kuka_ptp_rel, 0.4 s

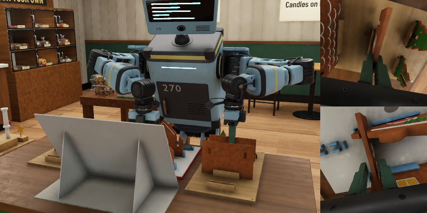R joints 124 10 -109 82 -78 74 -113, 528 -18 74, 0 0 -100, -3 100 0, 24. L joints 121 60 -99 111 90 -85 -38, 470 307 97, 1 0 -100, -100 -1 -1, 6. Torso joints 418. Base. Camera 1628 480 515, -90 -35 -24, -36 93 -1

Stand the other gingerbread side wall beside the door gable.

R: PTP_REL {A1 2.91, A2 0.81, A3 1.83, A4 0.50, A5 2.27, A6 2.90, A7 1.18}
L: PTP_REL {A1 4.63, A2 -3.23, A3 0.58, A4 -0.93, A5 4.14, A6 -3.16, A7 14.16}
L: GRIP(0.0)
